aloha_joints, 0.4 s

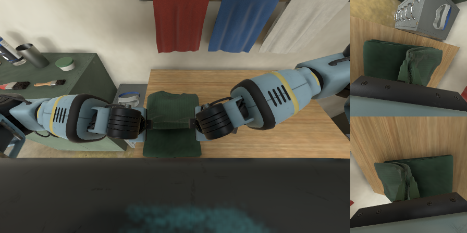R joints 118 27 -113 134 54 -80 23, 390 -91 926, 45 1 -89, -89 -2 -45, 7. L joints 93 37 -90 137 45 -98 8, 388 124 922, 45 1 -89, 89 0 45, 7. Torso joints 453. Base. Head 0 57. Camera 156 0 1354, 54 0 -84, 0 -100 0
[1.618, 0.648, -1.576, 2.395, 0.789, -1.706, 0.132, 0.06, 2.058, 0.468, -1.980, 2.343, 0.944, -1.401, 0.404, 0.07, 0.453, 0.000, 0.000, 0.000, 0.001, 1.001]

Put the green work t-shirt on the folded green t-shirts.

[1.532, 0.651, -1.628, 2.412, 0.748, -1.686, 0.168, 0.05, 1.984, 0.440, -2.032, 2.361, 0.913, -1.389, 0.468, 0.05, 0.451, 0.000, 0.000, 0.000, 0.001, 1.001]
